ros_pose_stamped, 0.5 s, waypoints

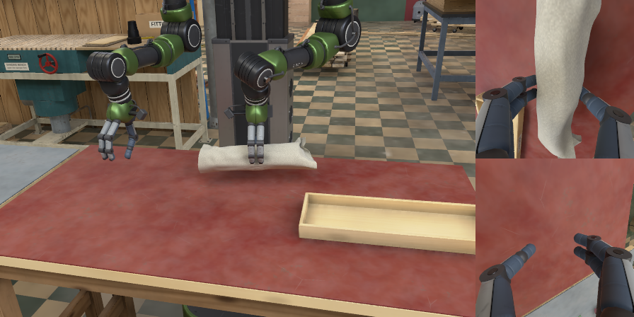R 339 -269 102, 35 -6 -94, 92 -16 35, 59, tips 0 -39 146, 12 38 146, -12 37 147. L 252 98 90, 18 3 -98, -97 -17 -18, 55, tips 0 39 145, 12 -33 147, -12 -32 147. Base. Camera 1288 367 559, -87 -27 -41, -28 96 -5
right_pose: {position: {x: 0.3394, y: -0.2688, z: 0.1022}, orientation: {x: 0.753, y: 0.633, z: 0.115, w: 0.135}}
right_gripper: {position: 0.0593}
right_thumb: {thumb_x: 0.0000, thumb_y: -0.0389, thumb_z: 0.1458}
right_index: {index_x: 0.0115, index_y: 0.0375, index_z: 0.1464}
right_middle: {middle_x: -0.0115, middle_y: 0.0375, middle_z: 0.1470}
left_pose: {position: {x: 0.2522, y: 0.0978, z: 0.0898}, orientation: {x: -0.763, y: 0.640, z: -0.059, w: 0.067}}
left_gripper: {position: 0.0547}
left_thumb: {thumb_x: 0.0000, thumb_y: 0.0394, thumb_z: 0.1451}
left_index: {index_x: 0.0115, index_y: -0.0326, index_z: 0.1469}
left_middle: {middle_x: -0.0115, middle_y: -0.0321, middle_z: 0.1468}
base: {forward: 0.0000, left: 0.0000, turn_left: 0.000}

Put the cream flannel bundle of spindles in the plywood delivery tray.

right_pose: {position: {x: 0.3394, y: -0.2686, z: 0.1023}, orientation: {x: 0.753, y: 0.633, z: 0.115, w: 0.135}}
right_gripper: {position: 0.0599}
right_thumb: {thumb_x: 0.0000, thumb_y: -0.0392, thumb_z: 0.1458}
right_index: {index_x: 0.0115, index_y: 0.0379, index_z: 0.1465}
right_middle: {middle_x: -0.0115, middle_y: 0.0379, middle_z: 0.1470}
left_pose: {position: {x: 0.3022, y: 0.2170, z: 0.0924}, orientation: {x: -0.744, y: 0.651, z: -0.100, w: 0.115}}
left_gripper: {position: 0.0398}
left_thumb: {thumb_x: 0.0000, thumb_y: 0.0241, thumb_z: 0.1428}
left_index: {index_x: 0.0115, index_y: -0.0211, index_z: 0.1447}
left_middle: {middle_x: -0.0115, middle_y: -0.0204, middle_z: 0.1448}
